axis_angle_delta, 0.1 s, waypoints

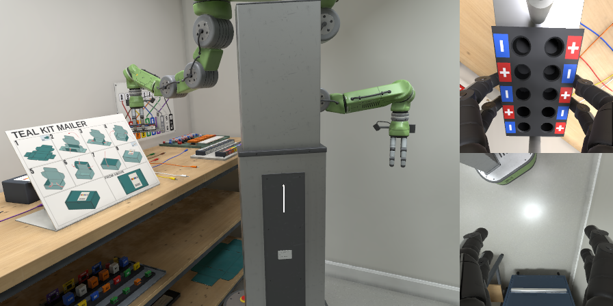R 42 -479 37, 0 0 -100, 89 -46 0, 126, tips 18 -74 147, 18 74 147, -18 74 147, -18 -74 147. L 463 597 166, 0 0 -100, -97 -24 0, 87, tips 18 51 147, 18 -52 147, -18 -52 147, -18 51 147. Base. Camera -1175 181 370, 98 -2 -22, -3 -100 -5

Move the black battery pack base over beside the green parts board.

right position: -0.4 0.2 0.2; rotation: -0.01 -1.00 0.05 0.2
left position: -0.6 0.2 0.6; rotation: 0.08 -0.02 1.00 0.8; gripper: 7.3; thumb: 0.0 -3.3 -0.5; index: 0.0 4.9 -1.0; middle: 0.0 4.9 -1.0; ring: 0.0 -4.9 -1.0
base: 2.0 -1.0 -0.4
